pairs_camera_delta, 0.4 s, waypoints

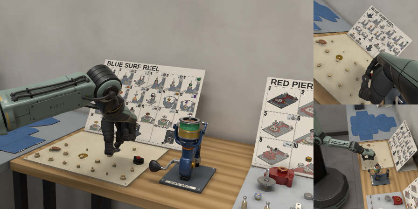R -118 134 990, -3 96 29, 27 -28 92, 11, tips 22 34 129, 24 77 131, 8 52 83, -13 50 73. Base. Camera 440, 5 -97 -25

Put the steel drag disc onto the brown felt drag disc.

position x=+61 y=-63 z=-30 rotation rx=-0.7 ry=+2.8 rz=+1.2 grip=-3 thumb thumb_x=+0 thumb_y=+2 thumb_z=-1 index index_x=+0 index_y=-3 index_z=-1 middle middle_x=+0 middle_y=+0 middle_z=-1 ring ring_x=+0 ring_y=+0 ring_z=+0 | base forward=+0 left=+0 turn_left=+0.0
